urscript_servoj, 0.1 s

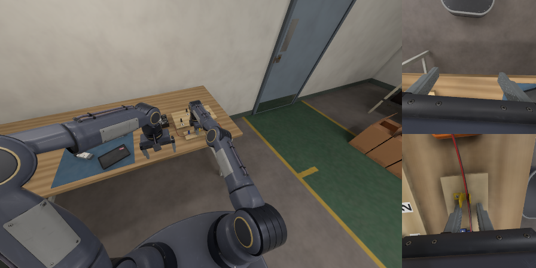R joints 2 87 18 10 -38 83 -90, 710 -199 33, 0 0 -100, -100 -6 0, 26. L joints -14 33 21 93 -30 70 47, 444 42 233, 0 0 -100, 0 100 0, 110. Torso joints 532. Camera 50 -24 745, 65 -21 -74, -30 -95 0
servoj([0.0349, 1.5253, 0.3056, 0.1827, -0.6617, 1.4548, -1.5719]) # right
rq_move(194) # right
servoj([-0.2441, 0.5806, 0.3646, 1.6217, -0.5245, 1.2224, 0.8178]) # left
rq_move(0) # left
set_torso([0.532])

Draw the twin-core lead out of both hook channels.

servoj([0.0328, 1.5308, 0.3061, 0.1723, -0.6614, 1.4595, -1.5782]) # right
rq_move(254) # right
